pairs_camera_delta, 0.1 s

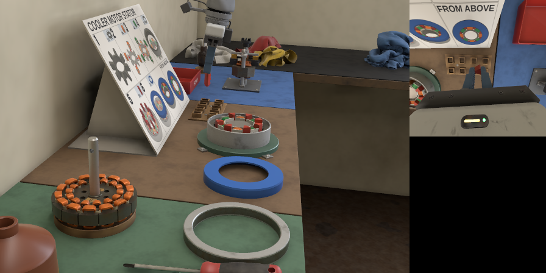R 8 -186 1287, -19 92 35, 5 -34 94, 14. Camera 382, 5 -94 -34

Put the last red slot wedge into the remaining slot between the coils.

position x=+6 y=+13 z=-47 rotation rx=+0.7 ry=-12.5 rz=-4.6 grip=-6
